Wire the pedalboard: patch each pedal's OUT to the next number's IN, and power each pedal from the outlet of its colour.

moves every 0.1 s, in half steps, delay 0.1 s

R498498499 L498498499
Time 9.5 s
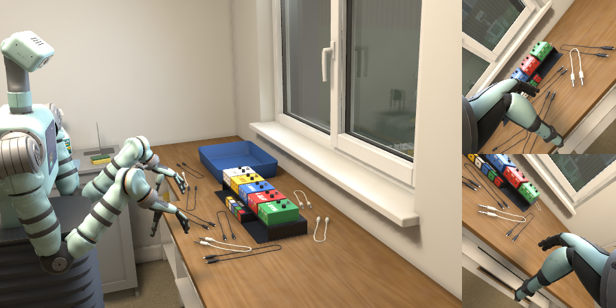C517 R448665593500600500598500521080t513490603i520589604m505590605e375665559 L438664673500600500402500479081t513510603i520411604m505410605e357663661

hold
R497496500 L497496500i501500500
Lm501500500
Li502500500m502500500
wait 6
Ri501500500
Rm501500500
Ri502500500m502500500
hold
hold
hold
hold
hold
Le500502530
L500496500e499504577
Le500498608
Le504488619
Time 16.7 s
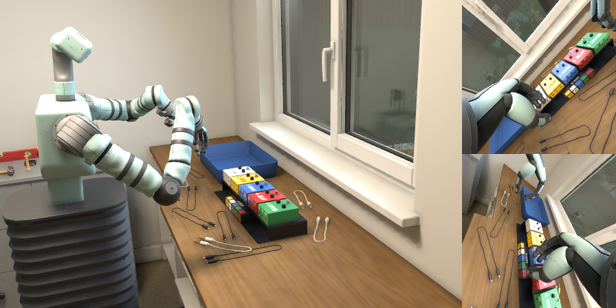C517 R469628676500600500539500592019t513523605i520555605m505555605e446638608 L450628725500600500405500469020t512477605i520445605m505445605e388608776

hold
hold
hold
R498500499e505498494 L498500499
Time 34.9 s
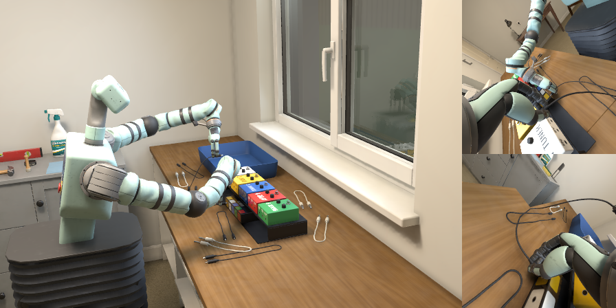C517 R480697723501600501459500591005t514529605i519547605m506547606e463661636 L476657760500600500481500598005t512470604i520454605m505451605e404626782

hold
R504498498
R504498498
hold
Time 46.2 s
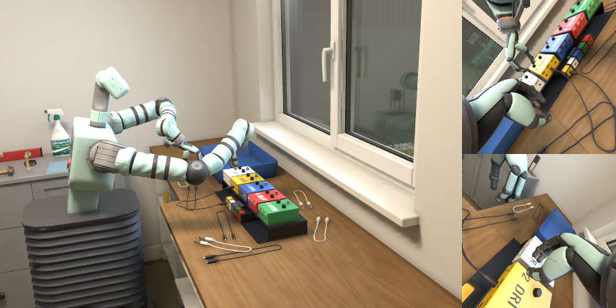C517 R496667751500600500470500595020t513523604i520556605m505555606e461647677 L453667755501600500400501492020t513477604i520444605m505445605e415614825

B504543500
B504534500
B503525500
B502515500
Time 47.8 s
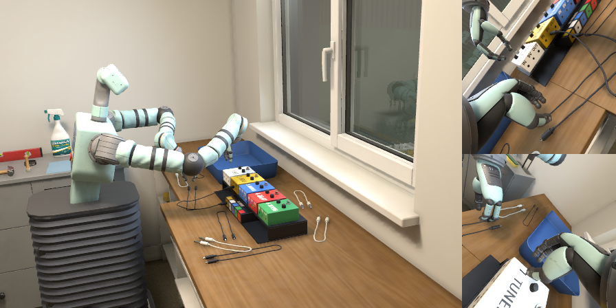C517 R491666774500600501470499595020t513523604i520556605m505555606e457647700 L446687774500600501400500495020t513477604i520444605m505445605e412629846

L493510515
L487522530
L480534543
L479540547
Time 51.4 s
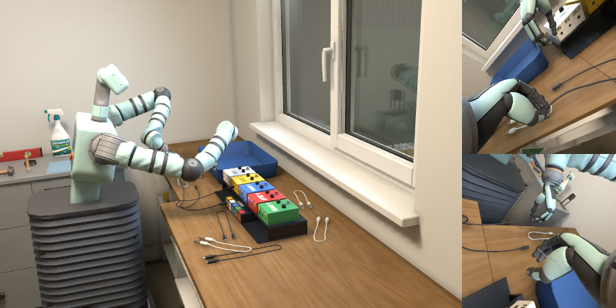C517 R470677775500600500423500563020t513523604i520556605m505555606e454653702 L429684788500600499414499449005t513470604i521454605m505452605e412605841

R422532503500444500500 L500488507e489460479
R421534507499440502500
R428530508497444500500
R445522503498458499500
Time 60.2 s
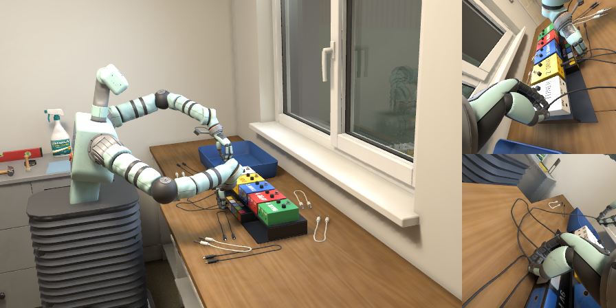C517 R484697714499600500465500594005t514530604i520548606m506547605e438653649 L486667777500600500422500563005t513470604i521454605m505452605e414608839

Rt499516494
hold
hold
R495496496501502498500
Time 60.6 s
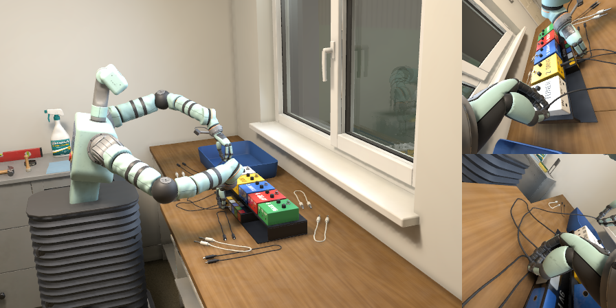C517 R484697714499600500465500594005t515531604i521548606m506547605e438653650 L486667777500600500422500563005t513470604i521454605m505452605e414608839

R488496493
R489498494
hold
hold
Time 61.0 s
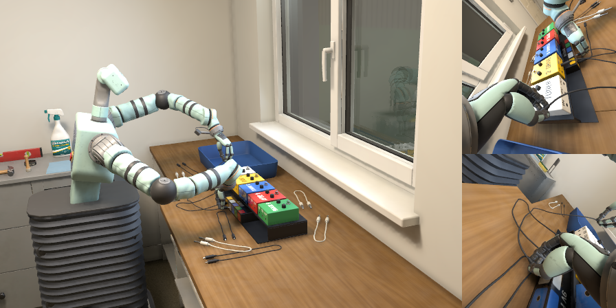C517 R483697713500600500465500594005t514530604i520547606m506547605e436653648 L487667777500600500422500563005t513470604i521454605m505452605e414608839

Rt499517493i499492497
hold
R496496502500492500500
R493496502500484500500
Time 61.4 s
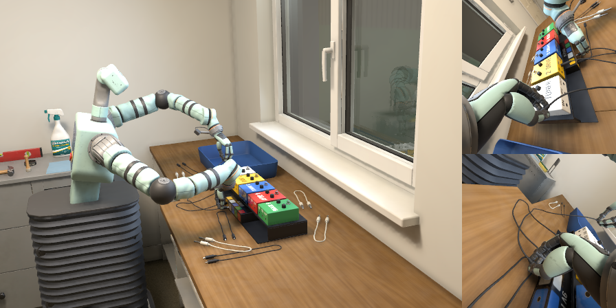C517 R483697713500600500465500594005t514529604i521547605m506547605e437653648 L487667777500600500422500563005t513470604i521454605m505452605e414608839

R493494502500482500500i498494497
R494494501500484500500
R496496502
hold
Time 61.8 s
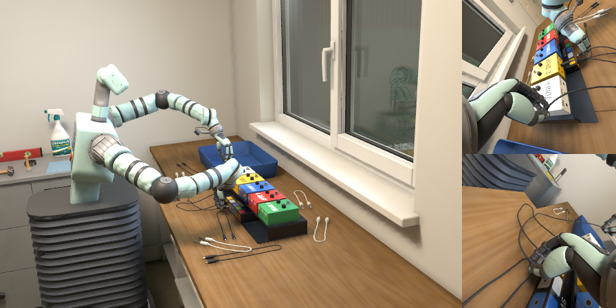C517 R482697713500600500454500589005t513530604i520547605m506547605e438653649 L487667777500600500422500563005t513470604i521454605m505452605e414608839

hold
hold
R500496500497498500500
R504496501
R506496502
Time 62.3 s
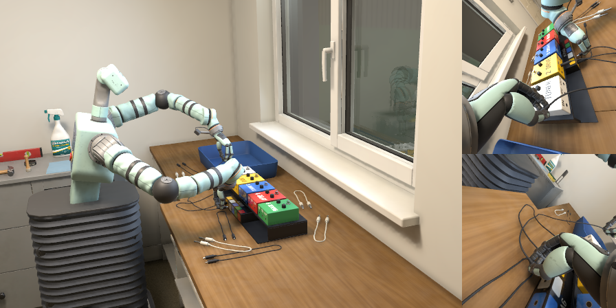C517 R482697713499600499453500588005t514530604i520547605m506547605e439653650 L487667777500600500422500563005t513470604i521454605m505452605e414608839

R508496503
R508496503
R508496503
R505496504
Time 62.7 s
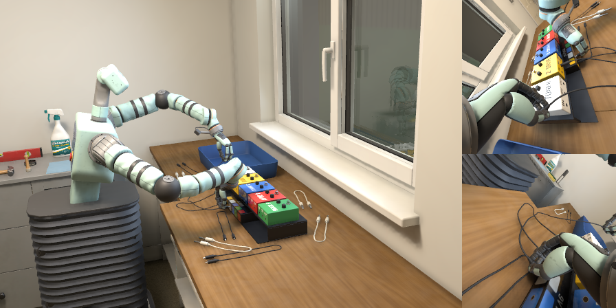C517 R484697714499600499453500588005t514530604i520547605m506547605e440653652 L487667777500600500422500563005t513470604i521454605m505452605e414608839

hold
hold
hold
R514498501t499517493m498488494
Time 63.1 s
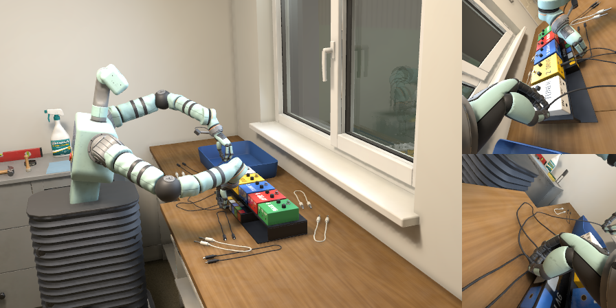C517 R485697714499600499453500588005t514530604i521548605m506547605e440653652 L487667777500600500422500563005t513470604i521454605m505452605e414608839

R527500501
R522500501
Rt501516494i496487496m499488495
hold
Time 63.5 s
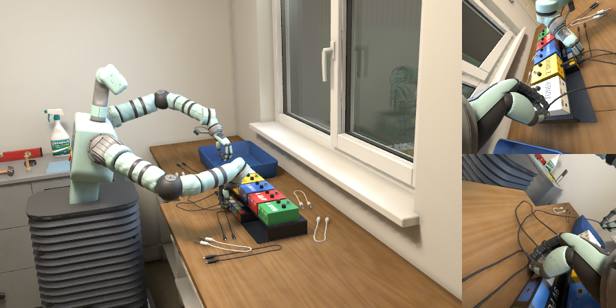C517 R487697714499600499452500588004t515533603i522551606m505550606e442653655 L486667777500600500422500563005t513470604i521454605m505452605e414608839

hold
R501500498t499511495i497488496m499490495
R490500497t498503499i500497499m499497499
R488498496t499499500i501501500m500501500
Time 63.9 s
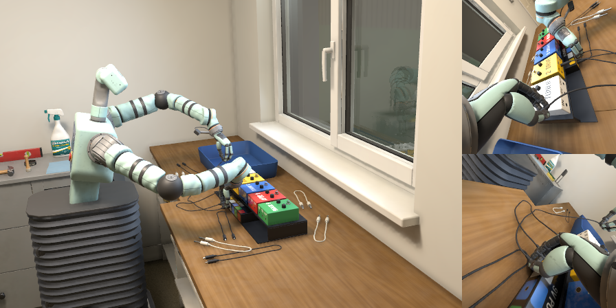C517 R487697715499600499452500588003t517534603i520551607m506549606e442653655 L487667777500600500422500563005t513470604i521454605m505452605e414609839

Rt499499500i501503500m500502500
Rt500499500i501503500m500503500
R496498499t500498500i501503500m500503500
Rt500495500i500505500m500505500
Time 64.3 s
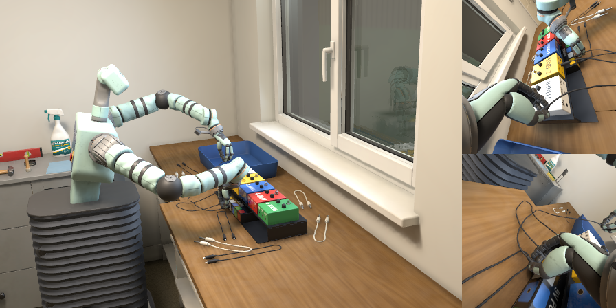C517 R486697714499600499453500588009t515532604i521554606m506552606e441653653 L487667777500600500422500563005t513470604i521454605m505452605e414608839

Rt499494500i499502499m500504499
Rt498495501i499500499m499502499
R496492502t498496501m499499499 L494498498500502500500
R494472501i499499500 L482498491500514500500
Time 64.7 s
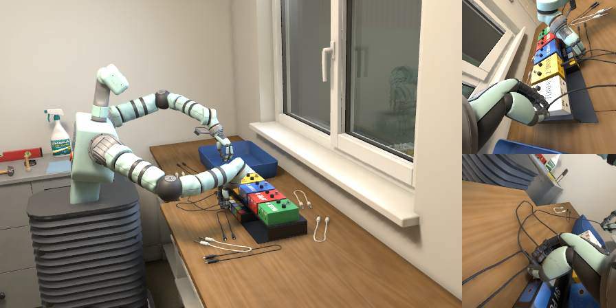C517 R486697714499600499453500588017t515527604i521556606m506556606e441653653 L487667777500600500422500563005t513470604i521454605m505452605e414608839

R492448497m500499500 L467498480500528500500
R485426493 L453500469500540500500
R482410494i500499500 L441504462500550500500
R497404500500508500500 L435506457499556502500
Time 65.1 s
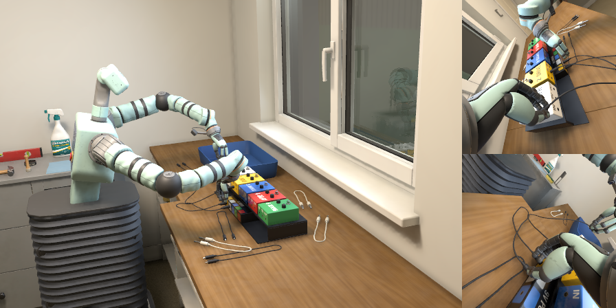C517 R485687713500600499453501588018t513524605i520555606m505555605e441647651 L481668773500600500435500576005t513470604i521454605m505452605e414611840

R520410510500516500500 L440508456499556502500
R551440522500526500500 L461528455499548502500
R574474535503532500500 L485550453499536502500e523552457
R570490534501528498500 L513558467499520502500e522550451
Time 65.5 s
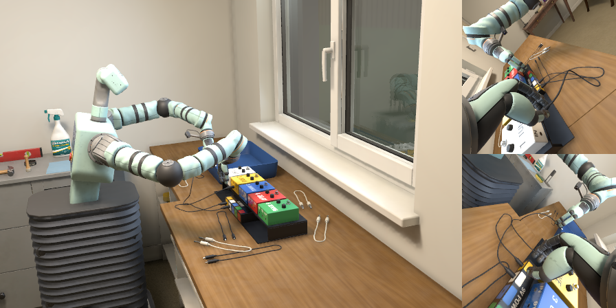C517 R490670715500600499463501593018t513524605i520555606m505555605e444638652 L469671763500600500470500596005t513470604i521454605m505452605e416620839

R549496525500520497500 L532550484500506500500
R522496514500512497500 L533532500
L527516508
L514504505
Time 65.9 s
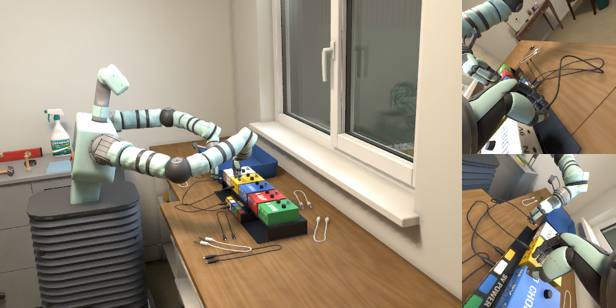C517 R501669721500600500479500598018t513524605i520555606m505555605e449639660 L475683758498600500479500598005t513470604i521454605m505452605e419629830

hold
hold
hold
hold
L504498505499502502500
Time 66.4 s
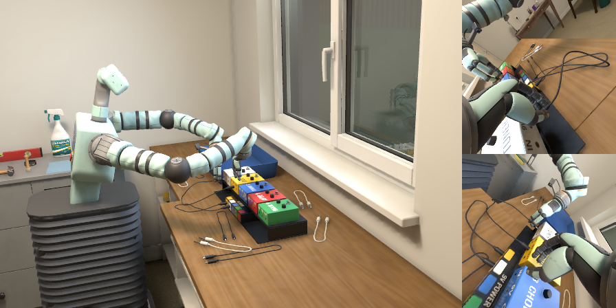C517 R501669721500600500479500598018t513524605i520555606m505555605e449639660 L477683759499600500479500598005t513470604i521454605m505452605e420630829

R497496500 L508498506
L509496505499502502500
L509496505
L508498506
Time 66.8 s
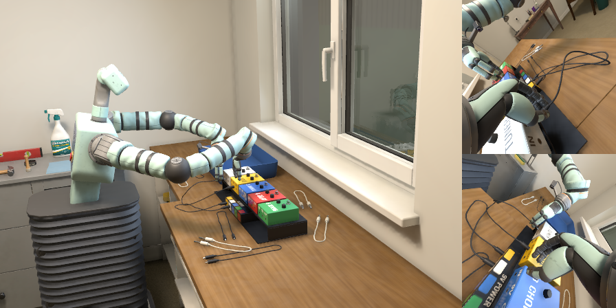C517 R501669720500600500479500598018t513524605i520555606m505555605e449639660 L479684760498600499480500598005t513470604i521454605m505452605e420631827

L506496505
L504496505
L504498505
hold
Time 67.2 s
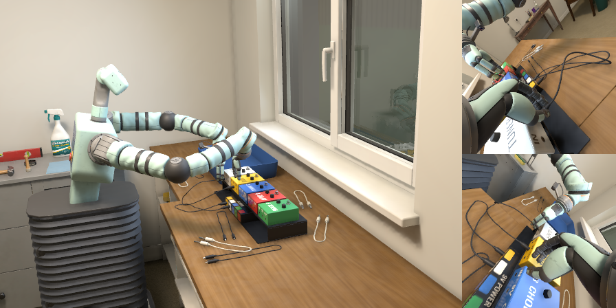C517 R501669720500600500479500598018t513524605i520555606m505555605e449639660 L480683760497600499481500598005t514470604i521453606m505452605e420632825

hold
Lt500482493i497511496
hold
L502498507
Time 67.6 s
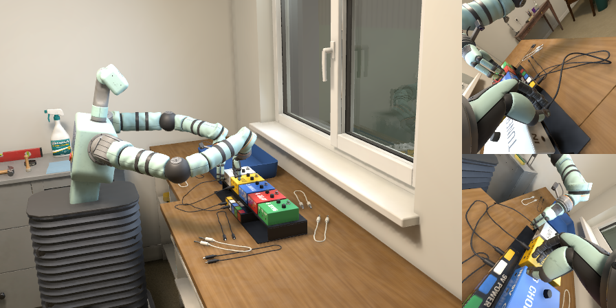C517 R501669720500600500479500598018t513524605i520555606m505555605e449639660 L481683760497600499481500598005t515470604i521453606m505452605e420632825

L512500514
L523500520
L519500517t499482493i496513495m499511495
hold
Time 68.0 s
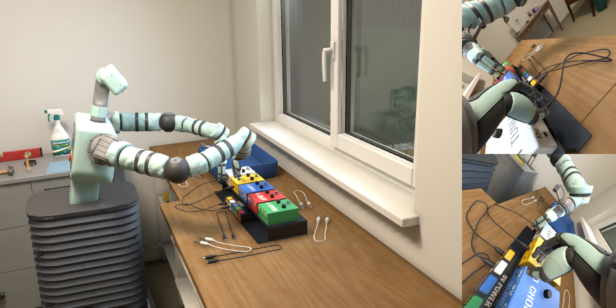C517 R501668720501600500479500598018t513524605i520555606m505555605e449639660 L483683761497600499481500598004t516468604i523451607m505451606e421633824

hold
hold
L509500515t499483493i494515494m500513494
L512500517t499482492
hold
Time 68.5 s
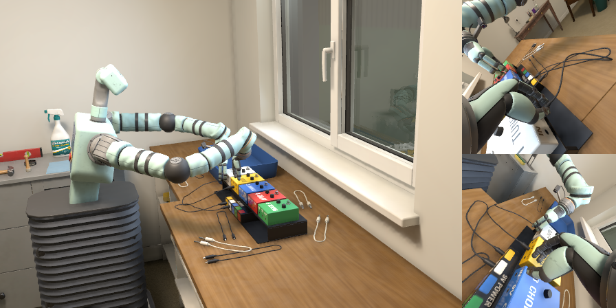C517 R501669720500600500479500598018t513524605i520555606m505555605e449639660 L483683761497600499481501598004t517467603i523450607m505450606e421633823

hold
hold
Lt497489495i497514495m499512494
Lt498493497i498510496m499508496
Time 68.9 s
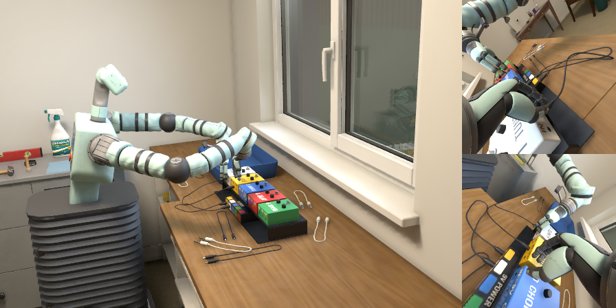C517 R501669720500600500479500598018t513524605i520555606m505555605e449639660 L484683762497600498481501598001t518463602i521450607m506451606e421633822

L498504509t499498499i499503499m500503499
L494504505t500501500i499499500m500499500
L492504504i499499500m500499500
Lt500503500i499498500m500498500
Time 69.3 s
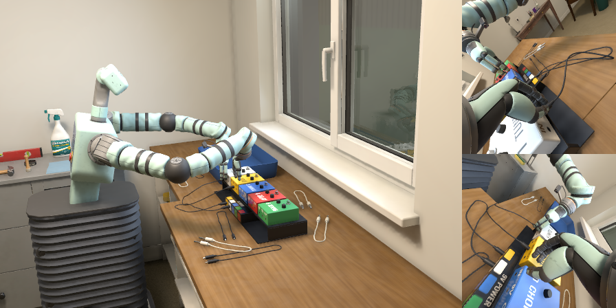C517 R501669721500600500479500598018t513524605i520555606m505555605e449639660 L484683762498600499481501598003t518464602i521448607m506449606e421633824

Li500498500m500498500
Lt499508501i499495499m500496499
Lt497511502i499496498
Lt496511502i499498498
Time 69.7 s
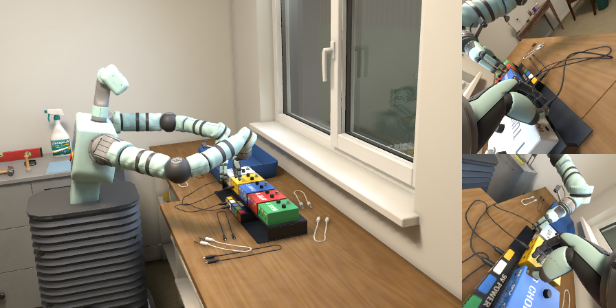C517 R501669721500600500479500598018t513524605i520555606m505555605e449639660 L484684762498600499480500598009t517467602i521445607m506446606e421633824

L494494501t496507501i499500499
L490478500t498503501i500501500
L482460497500498500500t499501500i500502500
L471452485501492498500m500501500e497462518
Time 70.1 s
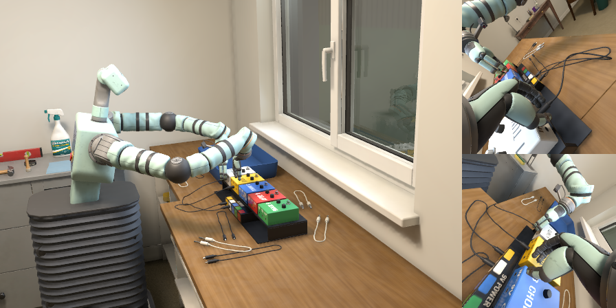C517 R501669721500600500479500598018t513524605i520555606m505555605e449639660 L483682762498600499480500598021t513477604i520443605m506444606e421632825

L463454476502486497500
L463464476501484498500
L467476480500486497500
L481488488
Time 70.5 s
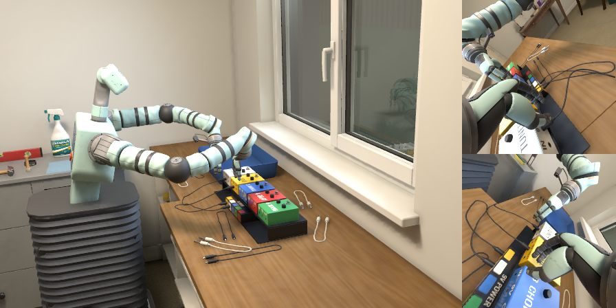C517 R501669720500600500479500598018t513524605i520555606m505555605e449639660 L476673758499600501472499596020t513477604i520444605m506444606e419622830

L492496497500498500500t499500500
hold
hold
R497488500t499499500i500501500m500501500 L499482502
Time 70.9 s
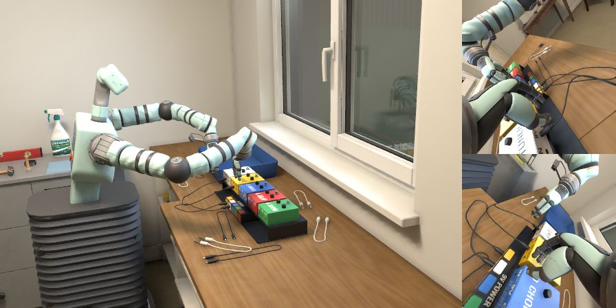C517 R501669721500600500479500598018t513524605i520555606m505555605e449639660 L475672756500600501468499595020t513477604i520444605m506445606e419620831

R497480500 L499470502
R496484502 L499470502
R496492502t500499500 L499474502
L499484502
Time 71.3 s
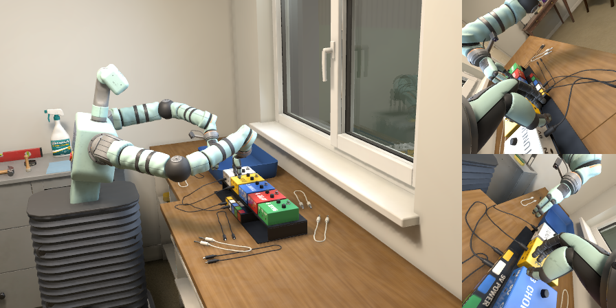C517 R501667720500600499479501598019t512524605i520555606m505556605e449638660 L475668756500600501468499595020t513477604i520444605m506445606e419618831

hold
L496496502
hold
hold
hold
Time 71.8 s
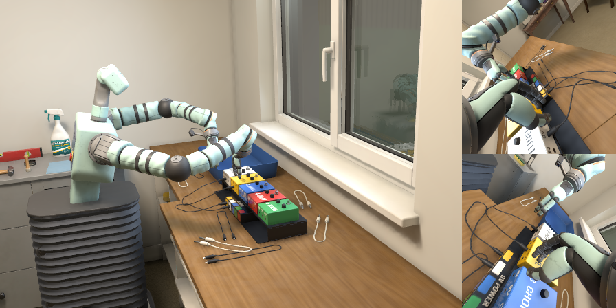C517 R501667721500600500479500598020t513523605i520556606m505556605e449637660 L475666756500600501468499595020t513477604i520444605m506445606e418617831

B499501503
B497502513
B494504528
R495494504500500500500 B491507542
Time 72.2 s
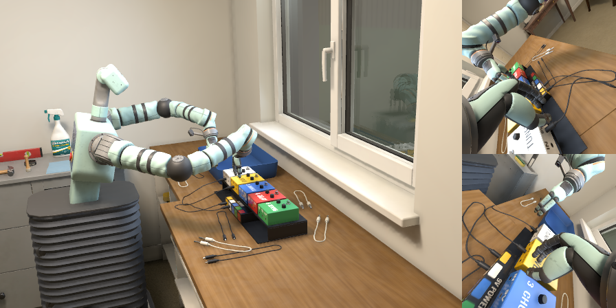C517 R501667725500600500476500597020t513523605i520556606m505556605e450637662 L474667760500600501466499594020t513477604i520444605m506445606e416617832

B488509553
B485510562
B484511568
B484511571
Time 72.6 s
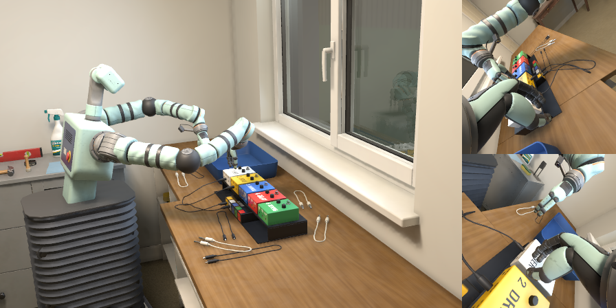C517 R495667755500600500460500592020t513523605i520556606m505556605e455637681 L462666785500600500450500587020t513477604i520444605m506445606e396617845

B484511572
B484511568
B486510561
B488508552
